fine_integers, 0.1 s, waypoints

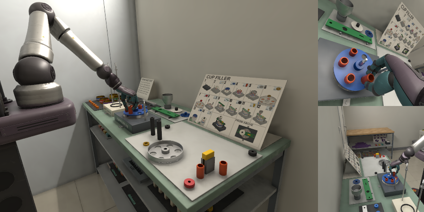R 471 67 110, 0 -1 -100, 83 -56 0, 16, tips 14 29 124, 24 60 125, 6 60 125, -10 43 56, -22 42 51. Base. Camera -37 -737 382, 64 71 -28, 73 -68 -5
47119,6657,10982,27636,14760,-130,1627,1426,2899,12423,2351,6037,12523,637,6015,12532,-1013,4268,5602,-2191,4156,5135,0,0,0

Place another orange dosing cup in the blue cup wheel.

47089,6646,10015,27747,14728,18,192,1443,4108,12108,2251,5438,12308,604,5329,12243,-1061,4223,5649,-2124,4076,5202,-17,-24,1
